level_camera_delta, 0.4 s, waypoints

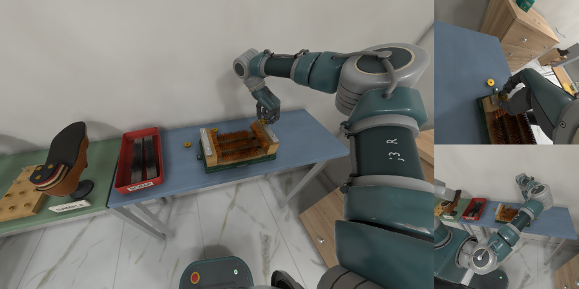R 195 375 478, -1 100 2, 87 1 -50, 15, tips 18 27 125, 22 49 120, 7 66 126, -10 41 60, -22 41 54. Base. Camera 1300, 0 75 67, 100 0 0

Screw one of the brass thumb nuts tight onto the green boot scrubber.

R500505500499492499505t497497500i500504500m501508501r500500500l500500499 B501500501
